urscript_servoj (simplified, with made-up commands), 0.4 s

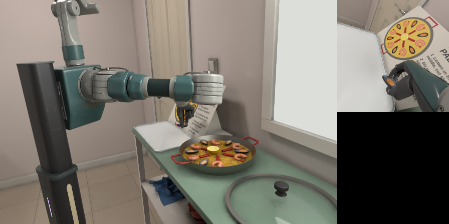R joints 83 69 -97 125 53 -53 50, 484 -178 82, 0 1 -100, 95 32 0, 23, tips 15 27 124, 24 66 125, 6 66 125, -10 42 58, -22 41 52. Torso joints 702. Base. Camera -451 -848 475, 75 61 -27, 61 -79 -7
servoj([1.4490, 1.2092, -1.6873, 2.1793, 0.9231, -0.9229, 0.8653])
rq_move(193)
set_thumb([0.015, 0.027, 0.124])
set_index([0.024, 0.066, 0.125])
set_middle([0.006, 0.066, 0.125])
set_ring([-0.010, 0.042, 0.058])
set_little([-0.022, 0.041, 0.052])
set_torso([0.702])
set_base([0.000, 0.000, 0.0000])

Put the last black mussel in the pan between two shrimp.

servoj([1.4017, 1.4977, -1.6680, 2.2855, 0.8788, -0.9199, 0.9208])
rq_move(231)
set_thumb([0.016, 0.034, 0.123])
set_index([0.023, 0.063, 0.124])
set_middle([0.006, 0.063, 0.124])
set_ring([-0.010, 0.042, 0.057])
set_little([-0.021, 0.041, 0.052])
set_base([0.000, 0.000, -0.0003])
